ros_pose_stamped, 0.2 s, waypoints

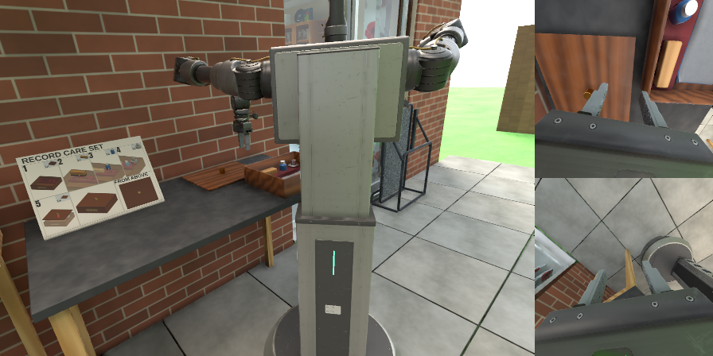R 537 -239 182, 0 0 -100, -91 -41 0, 62. L 426 412 157, 0 -1 -100, -74 -67 1, 56. Base. Camera -879 18 491, 91 21 -35, 20 -98 -7
right_pose: {position: {x: 0.5368, y: -0.2386, z: 0.1818}, orientation: {x: 0.839, y: -0.544, z: 0.000, w: 0.001}}
right_gripper: {position: 0.0622}
left_pose: {position: {x: 0.4265, y: 0.4124, z: 0.1566}, orientation: {x: 0.913, y: -0.407, z: -0.001, w: 0.004}}
left_gripper: {position: 0.0555}
base: {forward: 0.0000, left: 0.0000, turn_left: 0.000}

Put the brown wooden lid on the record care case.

right_pose: {position: {x: 0.5368, y: -0.2386, z: 0.1820}, orientation: {x: 0.839, y: -0.544, z: 0.000, w: 0.001}}
left_pose: {position: {x: 0.4281, y: 0.4367, z: 0.1567}, orientation: {x: 0.829, y: -0.559, z: 0.002, w: 0.002}}
